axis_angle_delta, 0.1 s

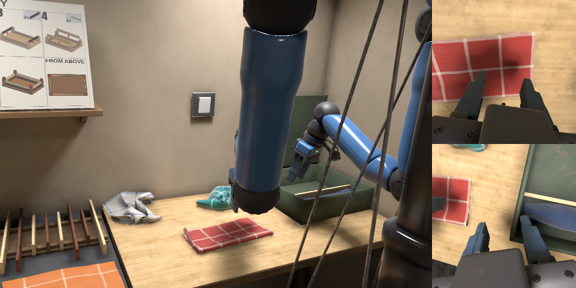R 439 -171 158, 27 17 -95, 39 -92 -5, 48. L 443 11 78, 3 -6 -100, -16 -99 5, 52. Base. Camera -424 577 549, 85 -45 -26, -45 -89 5

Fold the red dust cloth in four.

right position: -0.2 -3.3 0.6; rotation: 0.18 -0.08 -0.98 8.2; gripper: 5.2
left position: 0.0 -1.8 -0.6; rotation: 0.21 0.18 0.96 7.8
base: 0.0 0.0 0.0
